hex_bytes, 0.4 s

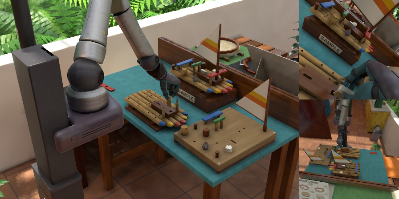R 63 833 1453, 0 100 -1, 80 0 60, 7, tips 15 36 124, 23 58 125, 6 59 125, -10 42 56, -22 41 51. Base. Camera 986, -1 50 86, 100 3 0

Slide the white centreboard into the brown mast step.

B0F8708A4800800800FFF800800800800800800800800800800800800800800800800800800
